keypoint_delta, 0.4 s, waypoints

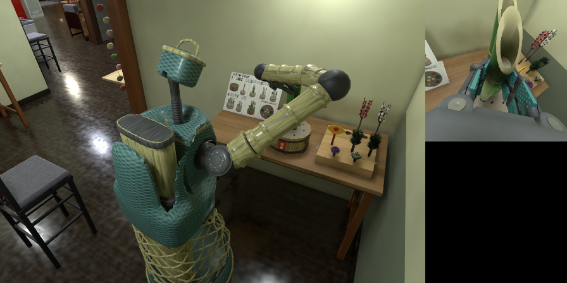R 423 689 1425, 78 57 28, 34 0 -94, 36. Base. Camera 1020, -2 59 80, 100 3 0

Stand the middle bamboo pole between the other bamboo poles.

R498511500504499490498499509 B500500500
